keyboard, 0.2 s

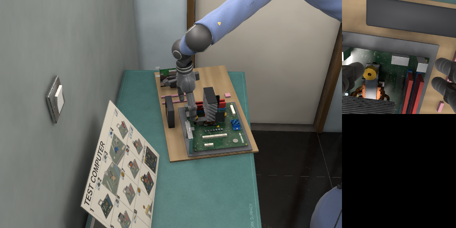R 39 1060 1227, 8 100 2, -20 0 98, 100, tips 0 -62 177, 15 61 178, -15 61 178. Base. Camera 1939, -2 67 74, 100 3 0

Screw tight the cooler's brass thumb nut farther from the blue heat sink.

> d2 r9 s4 q2 x14 thumb 0 1 0 index 0 -8 0 middle 0 -8 0
